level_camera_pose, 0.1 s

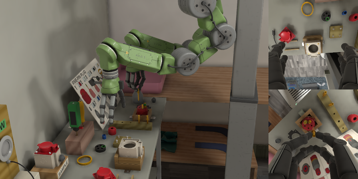R -17 627 1591, 0 100 0, -74 0 -67, 3, tips 18 -8 147, 18 12 147, -18 6 146, -18 -6 146. L -106 574 1199, 0 100 0, 29 0 96, 126, tips 18 74 147, 18 -74 147, -18 -74 147, -18 74 147. Base. Camera 1582, -1 37 93, 100 4 0
R496657648500600500426500433003t500500500i500500500m500500500r500500500 L473644550500600500529500596126t500500500i500500500m500500500r500500500 B500500500

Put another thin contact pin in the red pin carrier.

R496661649500600500427500431000t500509497i500488495m500493497r500507497
